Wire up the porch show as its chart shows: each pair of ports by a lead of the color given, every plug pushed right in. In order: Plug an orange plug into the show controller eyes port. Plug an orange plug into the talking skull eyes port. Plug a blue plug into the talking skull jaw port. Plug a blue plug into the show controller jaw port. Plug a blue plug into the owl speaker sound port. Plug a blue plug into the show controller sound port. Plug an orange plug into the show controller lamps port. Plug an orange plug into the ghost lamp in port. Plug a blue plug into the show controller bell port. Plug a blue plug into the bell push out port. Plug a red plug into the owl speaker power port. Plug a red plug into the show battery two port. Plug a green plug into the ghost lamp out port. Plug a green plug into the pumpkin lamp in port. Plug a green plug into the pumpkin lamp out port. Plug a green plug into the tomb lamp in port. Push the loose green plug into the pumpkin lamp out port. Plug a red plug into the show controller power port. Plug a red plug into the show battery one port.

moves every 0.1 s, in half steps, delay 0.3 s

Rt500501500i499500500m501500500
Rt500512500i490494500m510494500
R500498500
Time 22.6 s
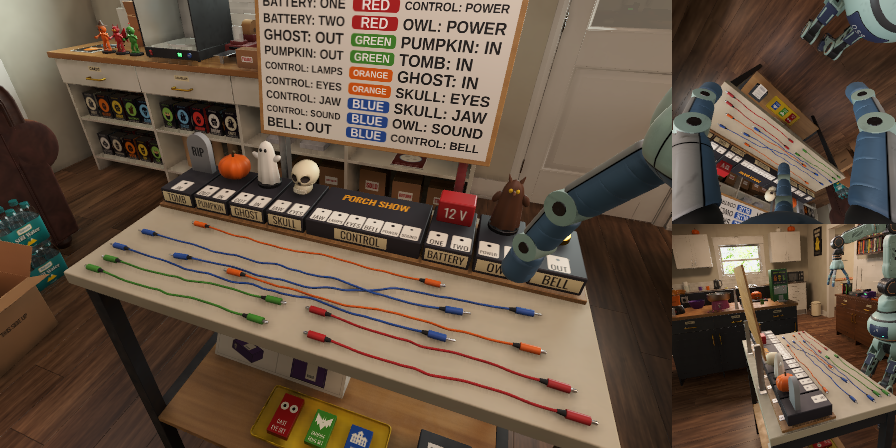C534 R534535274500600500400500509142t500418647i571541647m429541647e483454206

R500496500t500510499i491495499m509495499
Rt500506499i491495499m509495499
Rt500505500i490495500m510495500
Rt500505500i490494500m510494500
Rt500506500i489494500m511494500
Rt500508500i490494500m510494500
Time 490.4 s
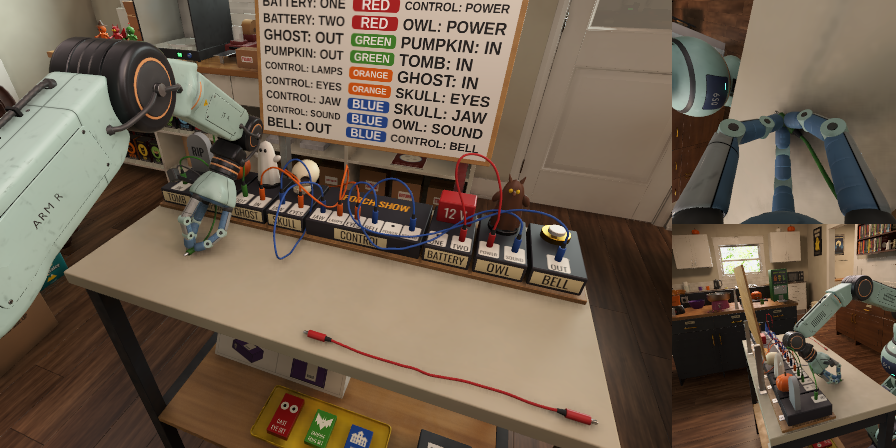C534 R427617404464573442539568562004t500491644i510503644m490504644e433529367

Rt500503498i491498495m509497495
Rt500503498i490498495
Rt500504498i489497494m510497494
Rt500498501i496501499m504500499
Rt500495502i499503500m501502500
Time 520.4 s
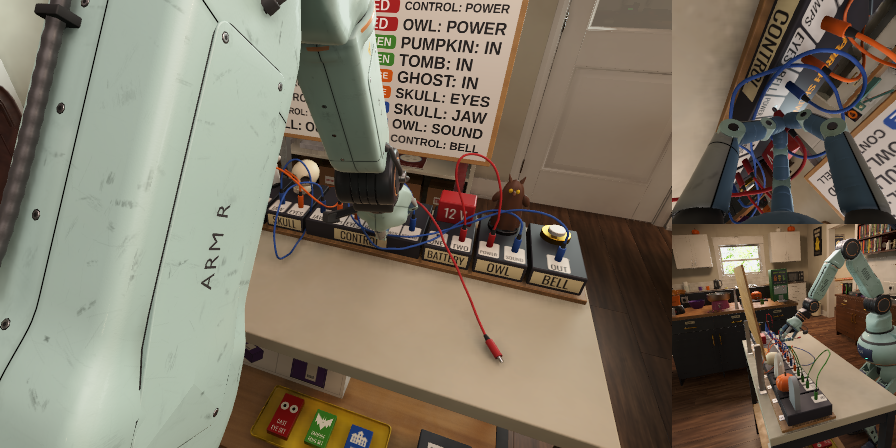C534 R524599403525569568524427564002t500493642i510502643m490501643e487487311

R502502505497500497500
R503502508496500498500
R505502509495500498500
R505504509495500496500
R503504508495500496500t500509495i481493488m520494488
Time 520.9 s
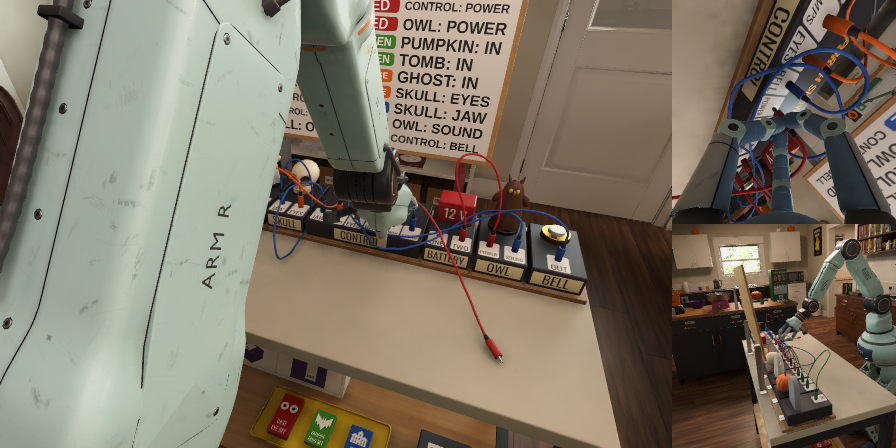C534 R525599403526569567523428565002t500493642i510502643m490501643e487488311

R503504508
R505504509498500499500
R506504507
R505506504
R504506502
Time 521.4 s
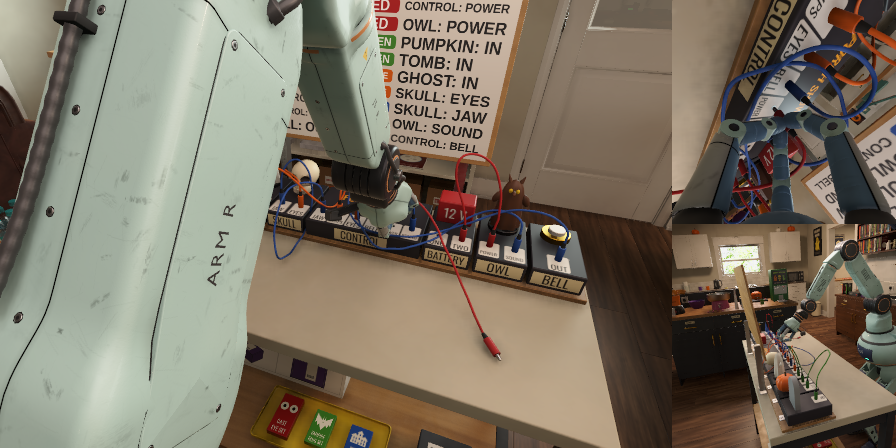C534 R526600405528571565521430568002t500494641i510502643m490501643e487489313

R502506501
R500506500
R498508499t500508496m521493487
hold
R500508500
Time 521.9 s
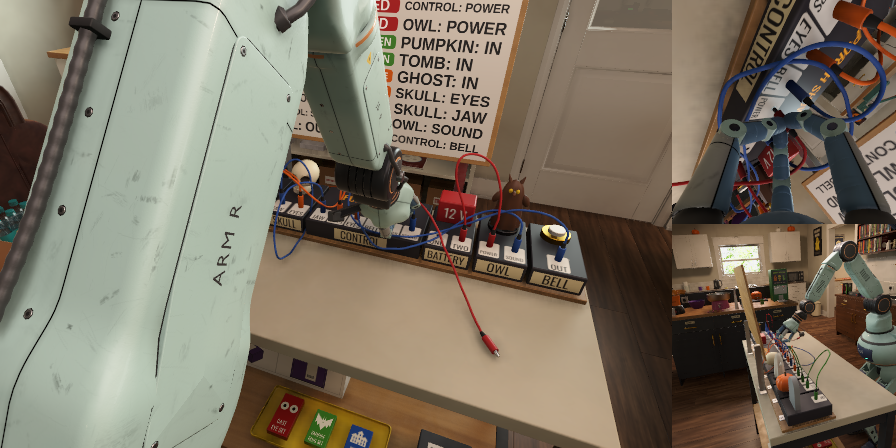C534 R527601406528571565521430568001t500494641i510503643m490501644e488490315

R500508500
hold
hold
hold
hold
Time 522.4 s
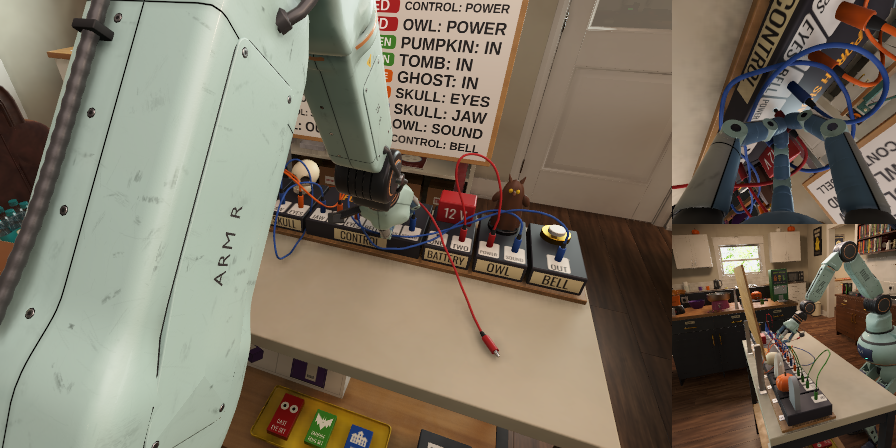C534 R527602406528571565521430568001t500495642i510503644m490502644e488490315

hold
hold
R498506499t500509494i478489485m523491484
R496508498t500511493i476488483m525490482
Rt500511492i476488482m526489481
R498510499t500511492
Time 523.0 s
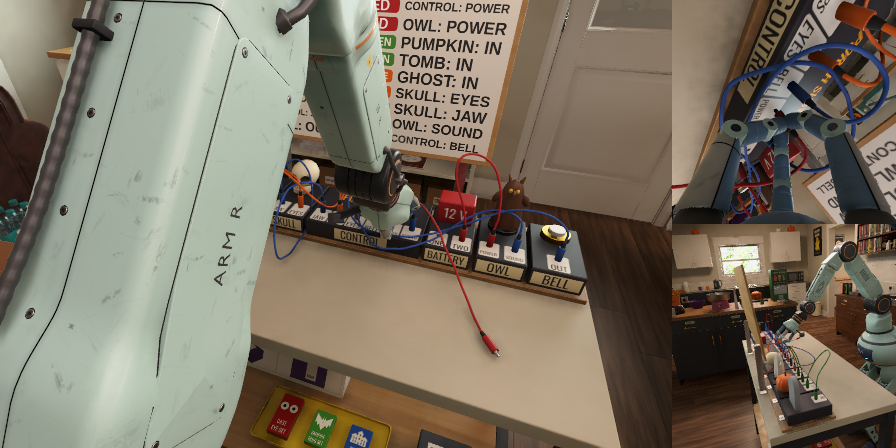C534 R527602406528571565521429568001t500495642i510503644m490502644e488490315

R498510499
R498510499
R498510499
hold
hold
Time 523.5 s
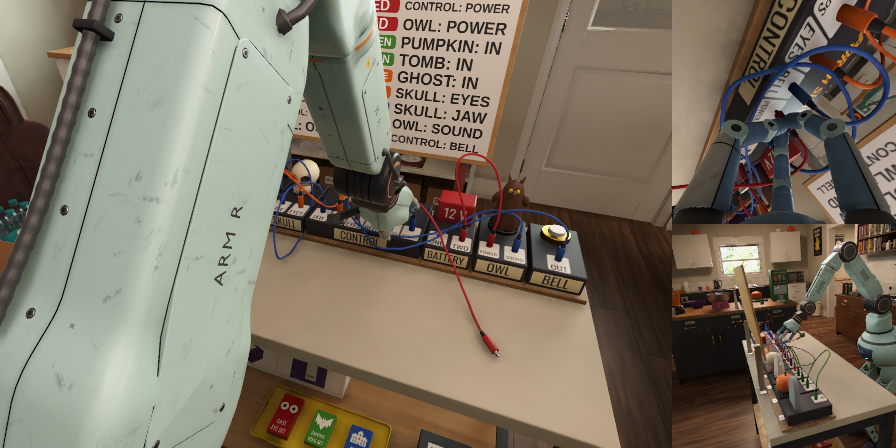C534 R527602406528570565521429568000t500496641i509503644m490502644e488491315

R496504498t500508495i478489484m524490484
R496500498t500500499i488495493m513496493
Rt500490505i501503501m500504501
R497498501497500501500t500488506i505506503m495507503
R501492503488500508500t500490504i506507503m494508503
R502486505476500514500i506505502m495507502
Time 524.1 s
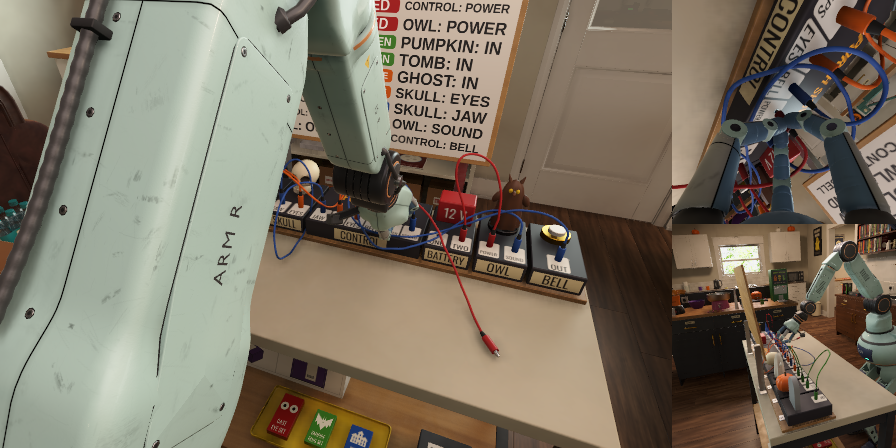C534 R526602406528571565521430568002t500494642i510503644m490502644e488490315

R502484505471500516500i503502501m497504501
R502484505469500515500
R502486505469500515500
R503486503470500513500
R504486506470500513500
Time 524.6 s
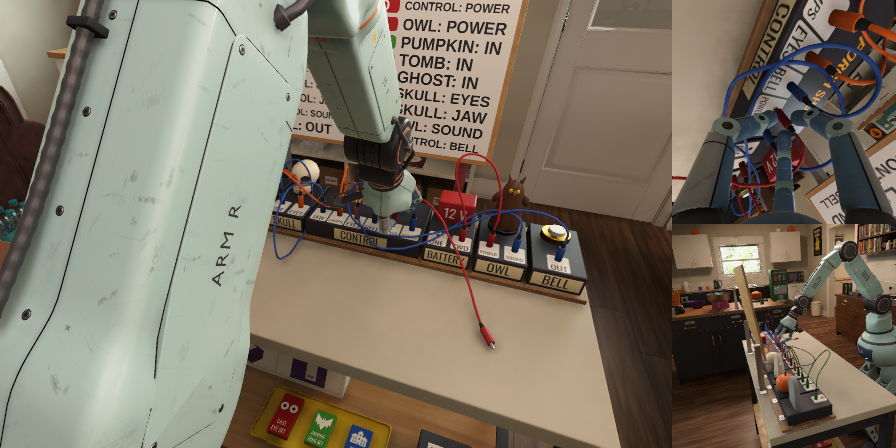C534 R526600406520583551527445579020t500483646i515509647m484509647e488490314

R505488509468502512500m500501500
R506492511471502511500i499500500
R505496513474500510500
R505498509484500506500m500501500
Rm500500501
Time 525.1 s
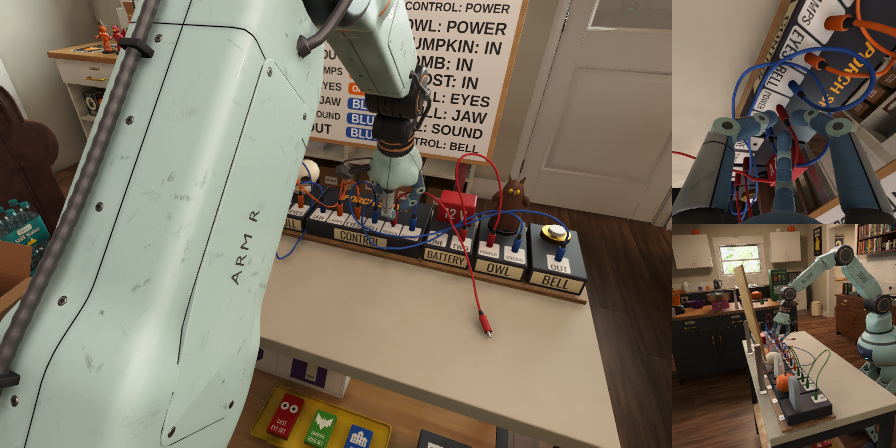C534 R527596407509596525533473590020t500483646i516509647m484510647e490495320

Rm500499500
hold
hold
hold
hold
